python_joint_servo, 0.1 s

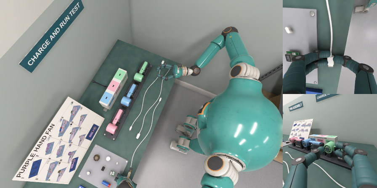R joints 41 81 -62 136 120 49 29, 473 -184 126, 89 45 1, 45 -89 1, 27, tips 0 -23 146, 12 21 146, -12 21 146. L joints 59 104 -64 108 94 -56 22, 405 483 2, 8 0 -100, -100 0 -8, 8, tips 0 16 129, 12 -7 130, -12 -11 131. Torso joints 427. Base. Camera 394 303 1012, 13 -32 -94, -92 -40 1
right.servo_j([0.708, 1.413, -1.079, 2.374, 2.096, 0.850, 0.502])
right.gripper.move(0.027)
right.move_thumb(0.000, -0.023, 0.146)
right.move_index(0.012, 0.021, 0.146)
right.move_middle(-0.012, 0.021, 0.146)
left.servo_j([1.022, 1.811, -1.120, 1.878, 1.637, -0.976, 0.383])
left.gripper.move(0.008)
left.move_thumb(0.000, 0.016, 0.129)
left.move_index(0.012, -0.007, 0.130)
left.move_middle(-0.012, -0.011, 0.131)
torso.move(0.427)
base.move(0.000, 0.000, 0.000)

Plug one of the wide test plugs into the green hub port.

right.move_index(0.012, 0.021, 0.147)
right.move_middle(-0.012, 0.021, 0.147)
left.servo_j([1.036, 1.840, -1.101, 1.892, 1.666, -1.003, 0.372])
left.gripper.move(0.000)
left.move_thumb(0.000, 0.007, 0.124)
left.move_index(0.012, 0.000, 0.126)
left.move_middle(-0.012, -0.002, 0.126)
